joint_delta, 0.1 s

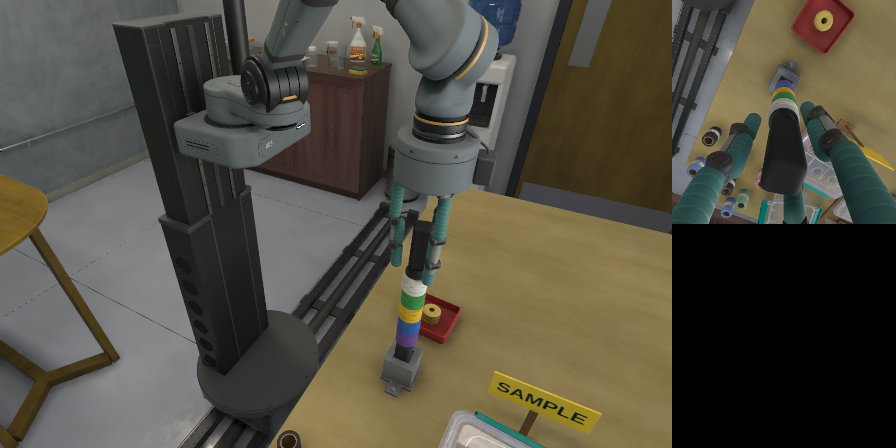R joints 19 5 32 92 -18 65 -24, 571 -220 275, 1 -1 -100, 31 95 -1, 50. Torso joints 870. Camera 675 -681 654, -39 73 -57, 88 47 0

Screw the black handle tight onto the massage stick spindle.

R538449498503503498243500
